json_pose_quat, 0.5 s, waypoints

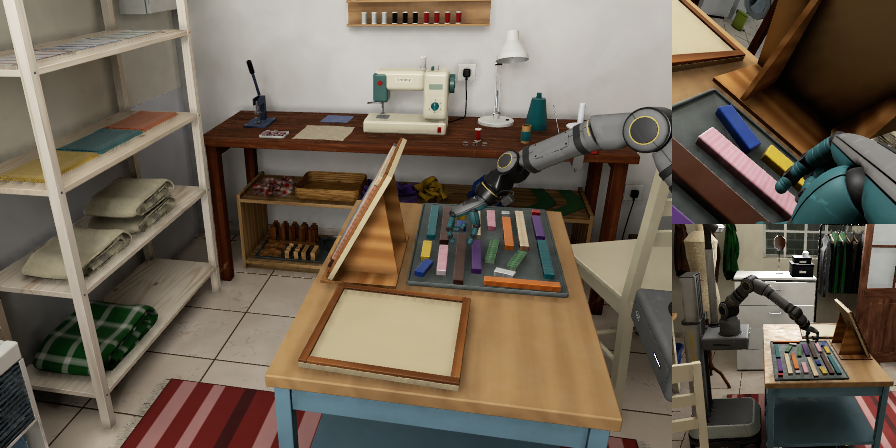R 537 -230 60, 2 14 -99, 100 -1 2, 17, tips 13 18 104, 13 60 105, 5 36 63. Base. Camera 536 1145 702, 21 -89 -40, -98 -21 -3
{"arm": {"position": [0.537, -0.230, 0.060], "rotation": [0.041, -0.708, -0.702, -0.056], "gripper": 0.017, "thumb": [0.013, 0.018, 0.104], "index": [0.013, 0.060, 0.105], "middle": [0.005, 0.036, 0.063]}, "base": [0.000, 0.000, 0.000]}

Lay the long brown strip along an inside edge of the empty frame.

{"arm": {"position": [0.540, -0.227, 0.021], "rotation": [0.041, -0.708, -0.702, -0.060], "thumb": [0.013, 0.019, 0.105], "middle": [0.005, 0.037, 0.062]}}
